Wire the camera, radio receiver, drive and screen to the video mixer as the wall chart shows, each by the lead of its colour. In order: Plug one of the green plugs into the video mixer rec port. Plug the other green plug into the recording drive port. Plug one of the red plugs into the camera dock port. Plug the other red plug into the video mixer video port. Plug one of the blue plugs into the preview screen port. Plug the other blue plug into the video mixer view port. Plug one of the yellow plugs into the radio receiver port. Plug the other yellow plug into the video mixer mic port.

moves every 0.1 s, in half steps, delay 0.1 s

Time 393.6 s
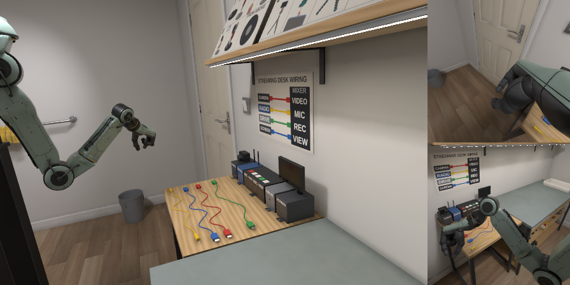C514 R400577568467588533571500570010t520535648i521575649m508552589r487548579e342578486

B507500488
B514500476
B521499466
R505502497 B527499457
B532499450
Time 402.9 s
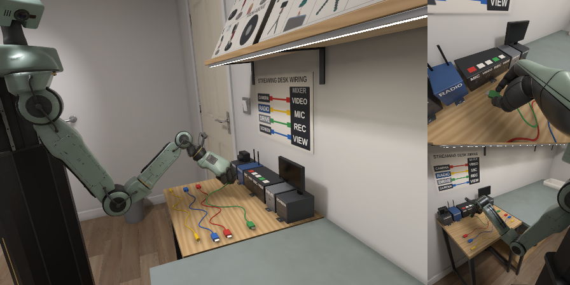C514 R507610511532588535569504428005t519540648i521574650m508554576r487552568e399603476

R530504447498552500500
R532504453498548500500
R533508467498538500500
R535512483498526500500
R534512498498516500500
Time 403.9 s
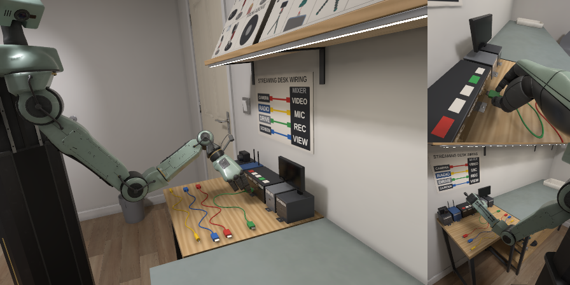C514 R523614500544588515527503404005t519540648i521574650m508554576r487552568e413594483

R500500500t502507498i501493498
Rm500500501
Rt501507498i501493498
hold
hold
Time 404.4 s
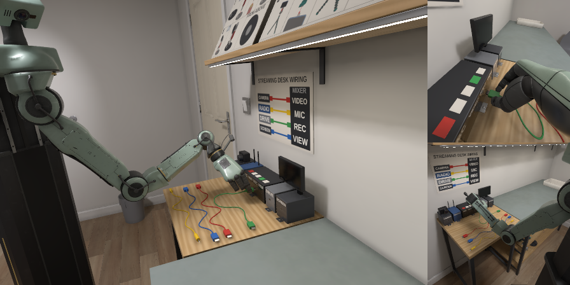C514 R523614500544588516527503404006t520539648i521575650m508554577r487552568e413594483

R497498503
R495498505502498500500
R499498506
R505498503
R507500502
R507500502
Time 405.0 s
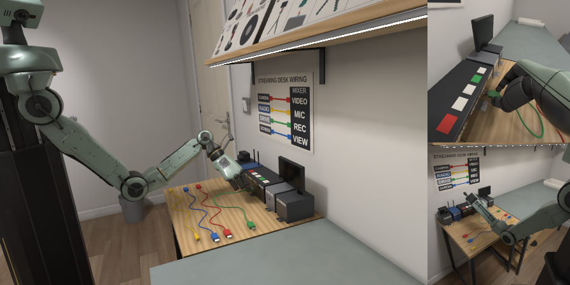C514 R523614501544588517528504404006t520539648i521575650m508554577r487552568e414594483

R507500502
R506500501
R504500501500502498500
R505500503500504498500t500508498i501492498
R505502503t501510498i501490497
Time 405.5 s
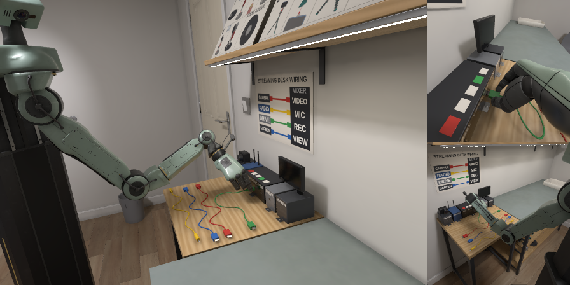C514 R524614501545588516527504404006t520539648i521575650m508554577r487552568e414593484

Rt502511498i502489497m500500499
Rt503512497i502487496
Rt503514496i502486496
Rt504518494i503482494
Rt504521493i504479493
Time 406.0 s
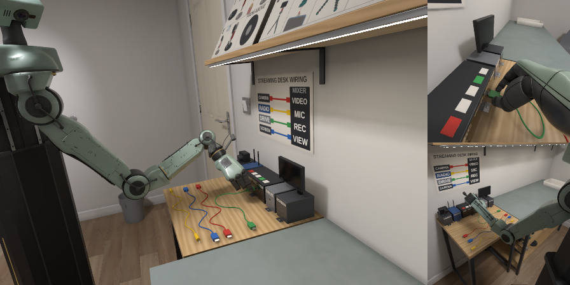C514 R524614501545588516526504404006t519540649i521575650m509554576r487552568e415593484

hold
R505500503500502500500i503478492
Ri503478492
R507500504500502500500
R507502504500504500500
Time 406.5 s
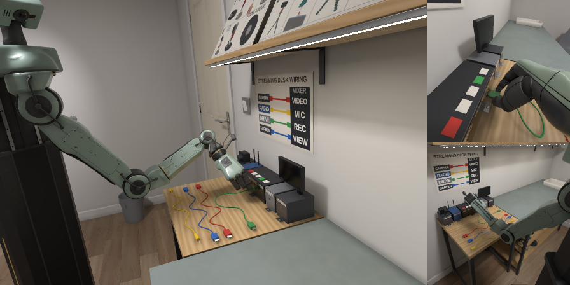C514 R525614501545588515525504403005t518541648i521574650m509554576r487552568e416592484

R507502504
R510502506500502500500
R510502506t506520493
R510502506500502500500
R510502508
